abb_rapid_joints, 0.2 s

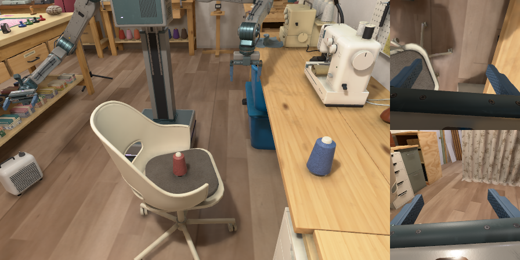R joints -7 43 75 -26 36 -116, 574 -513 727, 91 41 -7, 41 -91 2, 110. L joints -17 83 108 78 -76 18, 412 557 808, 0 0 -100, 0 100 0, 110. Torso joints 664. Camera 1533 484 1275, -82 -13 -56, -12 99 -4
T_ROB_R: MoveAbsJ [-7.2,43.4,75.4,-26.4,36.4,-115.9], vmax, fine, tool0;
T_ROB_R: g_MoveTo 110.0;
T_ROB_L: MoveAbsJ [-17.0,82.9,107.8,78.0,-76.1,18.2], vmax, fine, tool0;
T_ROB_L: g_MoveTo 110.0;
Set_torso [663.5];

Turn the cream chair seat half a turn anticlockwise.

T_ROB_R: MoveAbsJ [-7.0,43.2,75.0,-26.6,36.6,-116.0], vmax, fine, tool0;
T_ROB_L: MoveAbsJ [-15.7,81.0,107.6,76.7,-77.9,17.7], vmax, fine, tool0;
Set_torso [636.3];
